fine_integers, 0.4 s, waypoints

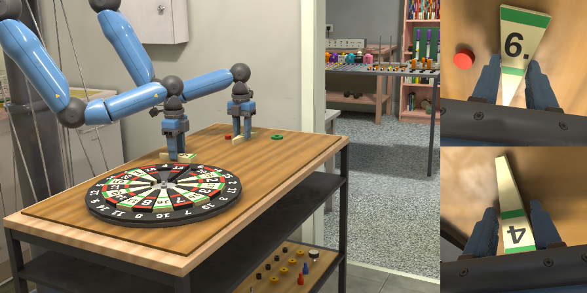R 413 122 35, 0 0 -100, -12 99 0, 42. L 502 409 34, 0 0 -100, 100 -6 0, 33. Base. Camera 1438 -1265 569, -50 81 -29, 86 51 -5
41258,12160,3459,-1831,31352,8,4216,50198,40910,3449,22917,21479,14,3348,0,0,0

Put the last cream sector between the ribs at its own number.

41283,12175,3729,-1830,31348,12,2760,50227,40923,3714,22915,21476,29,2531,0,-4,-2
